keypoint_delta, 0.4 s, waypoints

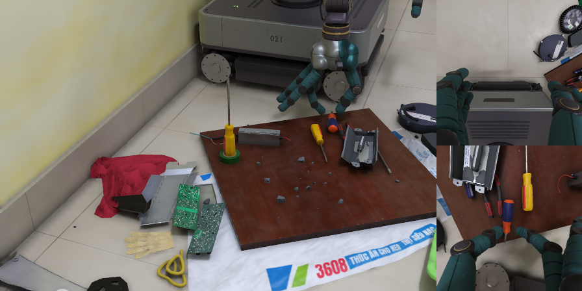R 345 884 1671, -1 100 -9, -100 0 4, 31, tips 0 -31 232, 37 160 210, 0 29 234, -37 161 209. L 684 625 1958, 0 100 0, -39 0 -92, 202, tips 0 120 232, 37 -117 234, 0 -117 234, -37 -117 234. Camera 963, -1 52 85, 100 3 0

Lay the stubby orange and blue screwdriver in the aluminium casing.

R501501501497500498506501499t500500500i500505495m500500500r500504496 L500500500500500500500500500
